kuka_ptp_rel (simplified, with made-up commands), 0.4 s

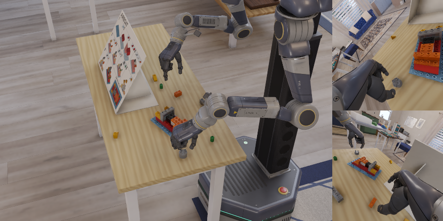R joints -41 -26 51 122 50 -69 -24, 349 -199 111, 1 29 -96, 91 40 13, 49, tips 15 3 124, 15 90 125, 6 44 75, -10 40 66, -21 39 60. L joints 82 23 -93 101 29 -62 -9, 458 170 60, 0 1 -100, -92 38 0, 28, tips 15 -17 124, 15 -76 125, 6 -43 74, -10 -40 66, -21 -39 60. Torso joints 569. Base. Camera 861 1092 1111, -26 -71 -66, -93 36 -2

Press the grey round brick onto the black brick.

R: PTP_REL {A1 -2.23, A2 0.23, A3 18.43, A4 -8.01, A5 16.17, A6 -10.18, A7 -13.58}
R: GRIP(49.3)
L: PTP_REL {A1 0.24, A2 -0.63, A3 -1.09, A4 -0.39, A5 -1.02, A6 0.73, A7 0.51}
